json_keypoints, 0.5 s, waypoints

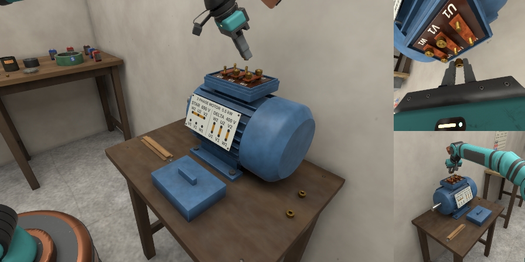R 861 -115 347, 52 -15 -84, 27 96 0, 18. Base. Camera 415 -633 489, 41 75 -52, 88 -48 -1
{"arm": {"points": [799.1, -97.1, 448.2, 855.9, -133.0, 347.0, 866.4, -96.0, 347.1]}, "base": [0.0, 0.0, 0.000]}

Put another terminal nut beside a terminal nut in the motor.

{"arm": {"points": [798.5, -101.3, 438.7, 857.9, -128.9, 337.7, 863.5, -109.7, 337.7]}, "base": [-0.2, 0.2, 0.000]}
